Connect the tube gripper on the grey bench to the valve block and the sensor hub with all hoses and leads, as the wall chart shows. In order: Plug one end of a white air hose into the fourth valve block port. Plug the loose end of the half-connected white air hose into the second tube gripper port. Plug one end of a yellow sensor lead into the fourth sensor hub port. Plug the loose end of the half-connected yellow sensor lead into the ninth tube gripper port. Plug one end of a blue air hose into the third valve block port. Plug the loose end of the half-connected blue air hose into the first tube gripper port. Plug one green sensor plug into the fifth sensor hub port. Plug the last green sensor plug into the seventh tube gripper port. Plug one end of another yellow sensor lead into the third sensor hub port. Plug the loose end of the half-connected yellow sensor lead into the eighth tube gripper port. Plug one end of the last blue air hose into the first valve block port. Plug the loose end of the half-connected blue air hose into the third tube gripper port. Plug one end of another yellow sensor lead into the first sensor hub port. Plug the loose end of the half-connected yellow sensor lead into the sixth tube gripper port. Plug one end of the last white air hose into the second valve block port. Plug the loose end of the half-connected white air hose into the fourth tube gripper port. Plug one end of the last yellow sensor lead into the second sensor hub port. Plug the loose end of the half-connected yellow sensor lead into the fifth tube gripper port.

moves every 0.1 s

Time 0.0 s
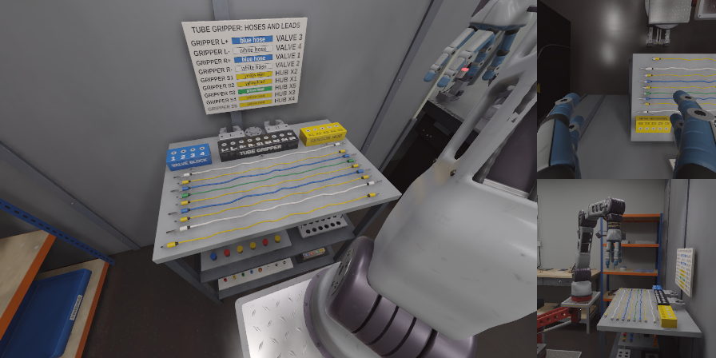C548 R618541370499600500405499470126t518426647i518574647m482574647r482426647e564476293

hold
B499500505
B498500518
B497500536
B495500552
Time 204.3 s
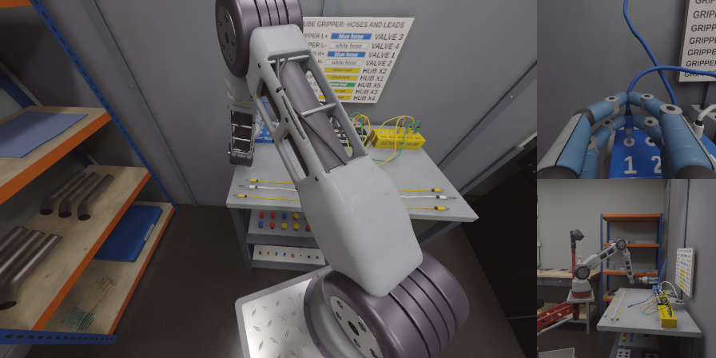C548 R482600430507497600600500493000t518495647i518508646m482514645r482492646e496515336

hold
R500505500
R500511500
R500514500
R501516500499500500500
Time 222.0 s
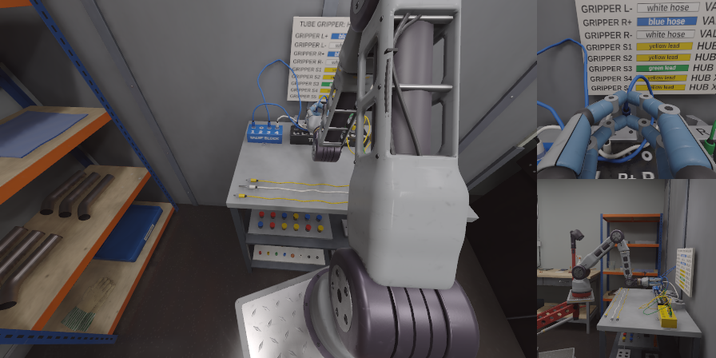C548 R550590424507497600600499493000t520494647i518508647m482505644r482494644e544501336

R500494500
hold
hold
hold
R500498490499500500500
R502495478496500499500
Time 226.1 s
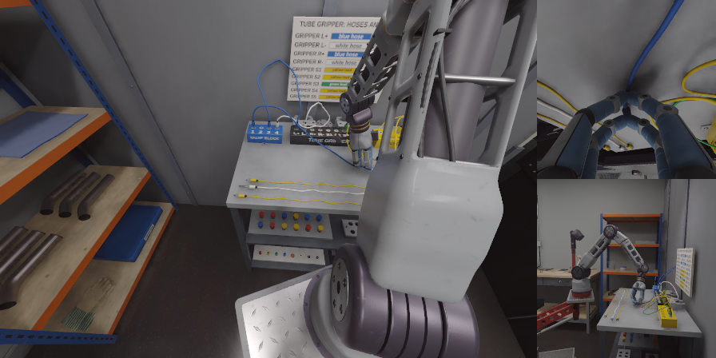C548 R592620375538590480547500588000t520496646i518507647m482505644r482495644e555493326

Rt499496498i500498496m500502499r500498499
Rt499487500i500510499m500512502r500488502
Rt498486501i500513500m500513502r500488502
Rt499490502
Ri500506501
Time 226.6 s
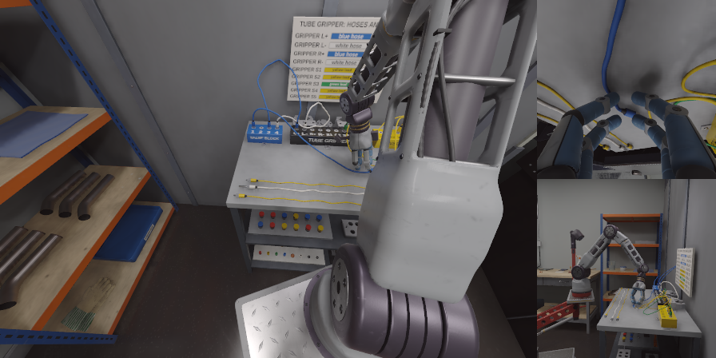C548 R592620375538590480547500588018t518482646i518516646m482517646r482484646e555493326

hold
hold
hold
R500499500
R499497501
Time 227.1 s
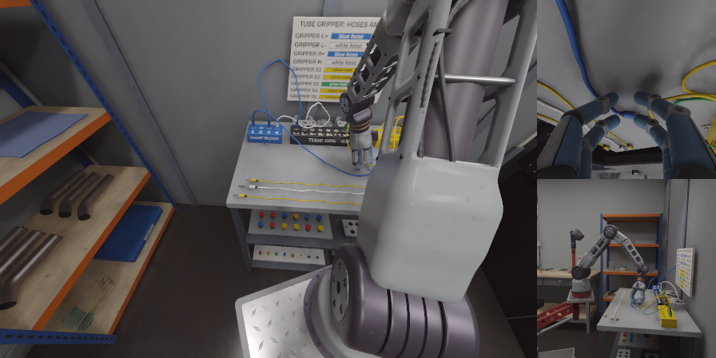C548 R592620375538590480547500588020t518482647i518518647m482518646r482482646e555493326

R497493502
R492485504502498500500
R486478508505497500500
R478473512514500503500
R473474515523504506500
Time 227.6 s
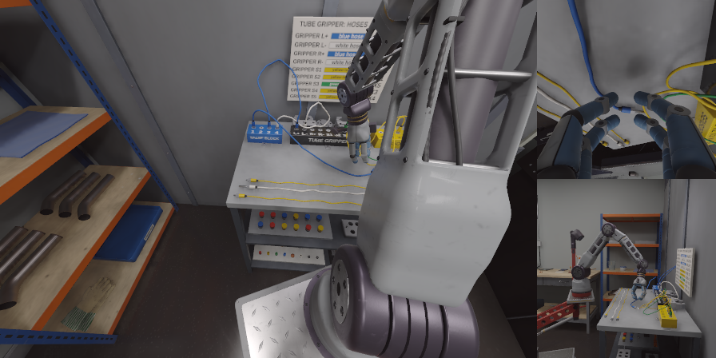C548 R586612378537592489545493589020t518482647i518518647m482518646r482482646e551487319

R474477514529508510500
R476483515530511513500
R478487514531513515500
R478490515530514516500
R479492515529514517500
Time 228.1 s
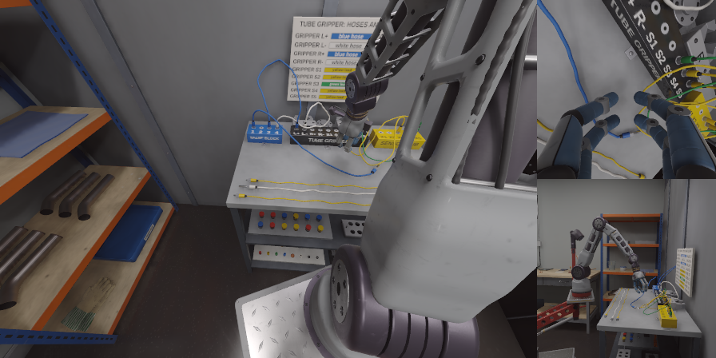C548 R573603387519592533566463565020t518482647i518518647m482518646r482482646e548477302

R479494517528515517500
R478496517528515518500
R477499518527515519500
R477501520527515521500
R477502523527514521500
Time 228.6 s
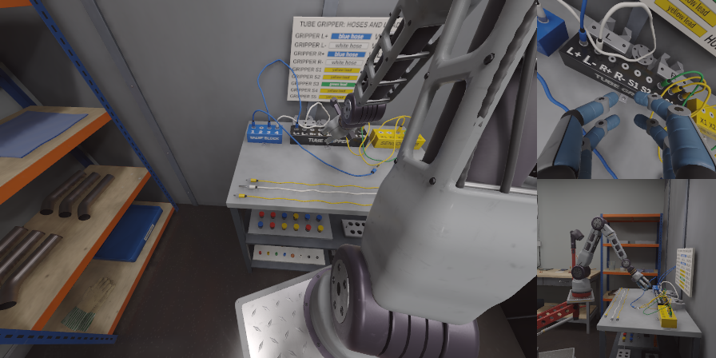C548 R562600398507571570591467525020t518482647i518518647m482518646r482482646e548477302

R478504525527513521500
R479507528526513521500
R483510529524511519500
R486512528521509515500
R492513525514505510500
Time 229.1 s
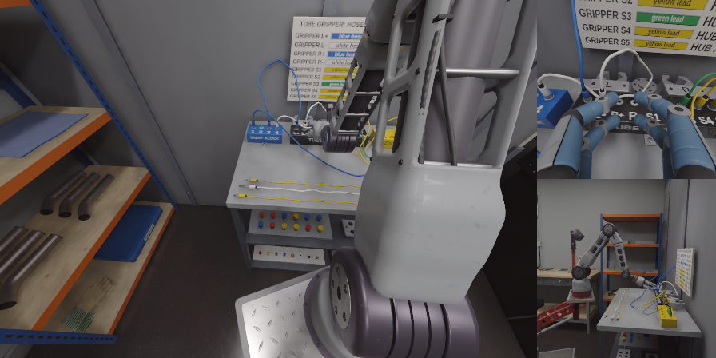C548 R552602412506538592600495496020t518482647i518518647m482518646r482482646e546489323

R496512521508502505500
R499507513504501502500
hold
R500500500
hold
hold
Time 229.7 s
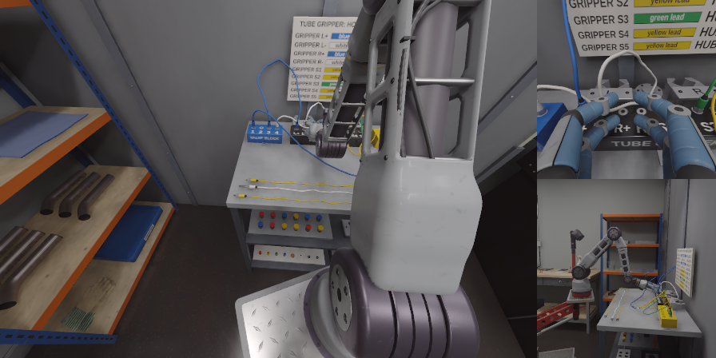C548 R551605418507531595600500493020t518482647i518518647m482518646r482482646e545495330

hold
R500503501t500504500i500496500m500497501r500502501
R500506502t500506500i500495500m500496500r500504500
R500507505i500495500m500495500r500505500
R501506507t500506500i500495500m500494500r500505500
R501505510i500495500m500495500r500505500
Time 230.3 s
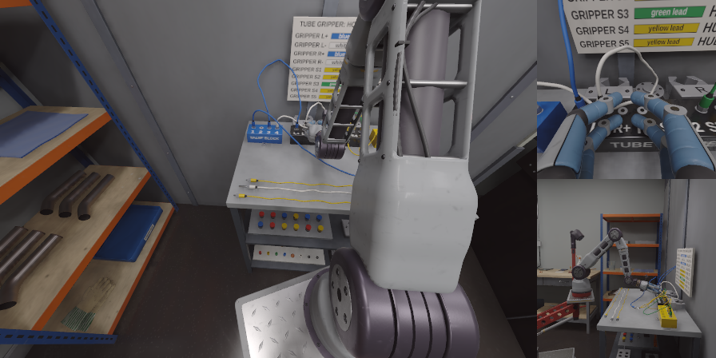C548 R551608420506531595600500493009t518488647i518513647m482514647r482486647e545498333

R501504511t500503499i500496499m500496499r500504499
R500502511t500510496i500486494m500487494r500514494
R501501512t501500500i500499500m500498500r500502500
R501501512t500498501
R501501512r500497502
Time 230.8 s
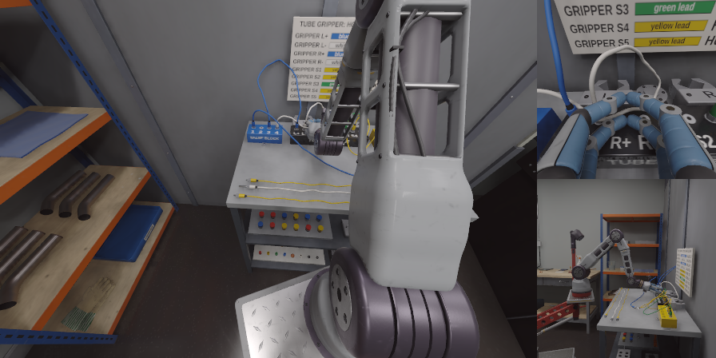C548 R552609426507531595600500493000t519492646i518508646m482508646r482492645e546500335

R500501511m500502501
R500500511m500502501r500498501
R501497509m500502501
R501494508m500502501
R501489508
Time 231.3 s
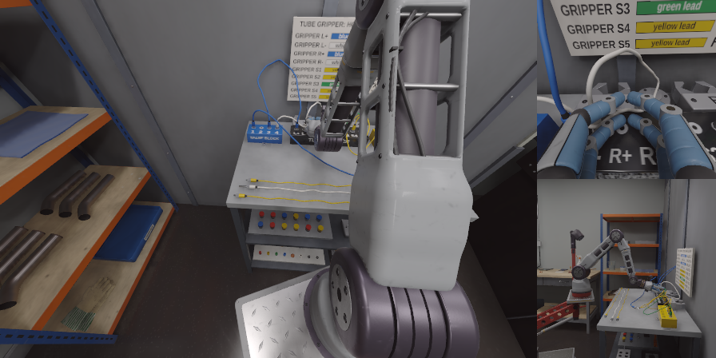C548 R552608429506532595600500494002t518491647i518509647m482509647r482491646e546500335

R500485507r500498501
R499482505m500499500r500498502
R498482504r500497502
R498483503
R498486502
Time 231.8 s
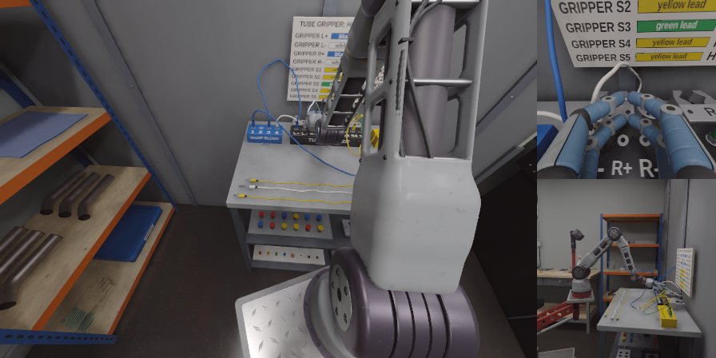C548 R552601430506531595600500494002t518491647i518509647m482509647r482492647e545496330

R498493501r500496501
R499497501r500496501
Rr500495501
hold
R500499500
R500499497r500495501
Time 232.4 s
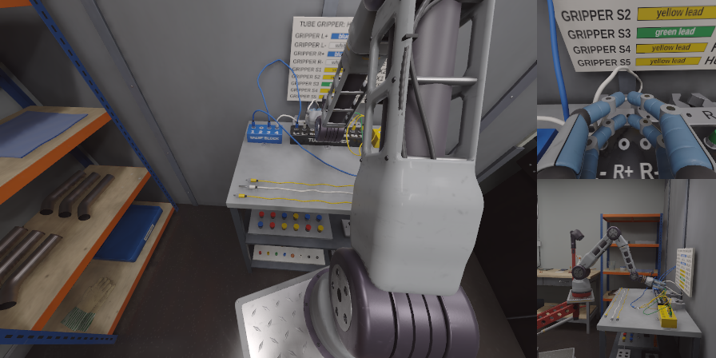C548 R552599430506531595600500493002t518491647i518509647m482509647r482492647e545495329

R500498494
R500498490r500495501
R501498487
R501499485
R501499483r500499500
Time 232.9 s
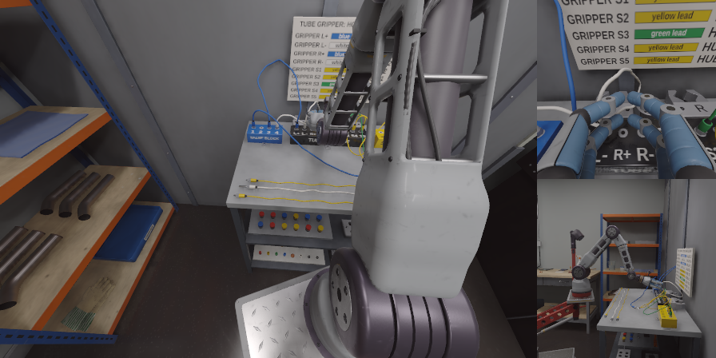C548 R552598424506531595600500493002t518491647i518509647m482509647r482487648e545493327

R501499479r500502499
R501498477r500503499
R501499484r500503499
hold
hold
R500499500
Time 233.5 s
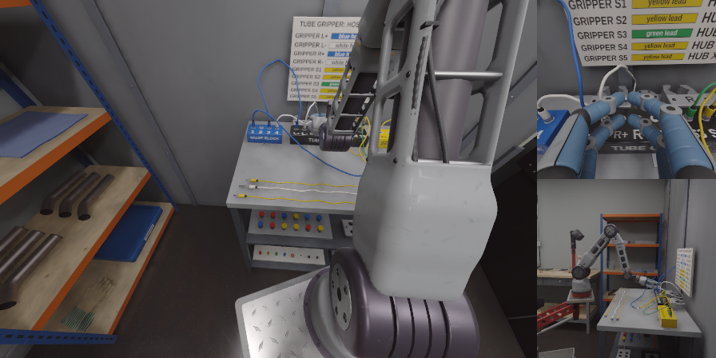C548 R552598417506531595600500493002t518491647i518509647m482509647r482490647e545490324

R500499498499499499500t500498500i500502500m500502500r500499500
R502496487496499495500t500495500i500506500m500506500r500495500
R506493476493498490500t500492500i500509500m500509500r500492500
R513491467487495482500t500490500i500511500m500511500r500490500
R520492465482493475500t500489500i500511500m500512500r500489500
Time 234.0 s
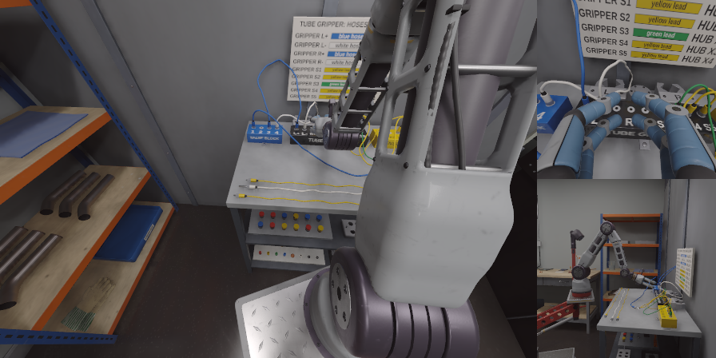C548 R555596408508539592599486498018t518483647i518517647m482517647r482483646e546484314

R524492465479491472500t500489500i500512500m500512500r500488500
R526494468478489472500t500492500
R528496470477487474500
R528497472476486476500
R527499475477486479500
